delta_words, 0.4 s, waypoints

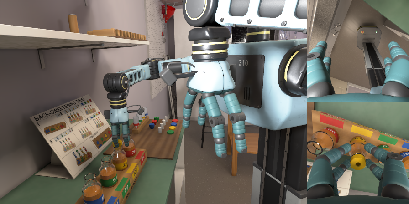R -137 317 683, 0 100 0, 6 0 -100, 23, tips 19 -19 131, 19 20 131, -19 22 132, -19 -21 131. L 97 154 351, 0 100 0, -26 0 96, 112, tips 19 66 131, 19 -66 131, -19 -66 131, -19 66 131. Base. Camera 485, -2 25 97, 100 6 0

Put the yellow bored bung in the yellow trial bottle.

R down 3 away 1 open 1t500500500i500501500m500478492r500520493 L right 1 tipaway 0 B500500500
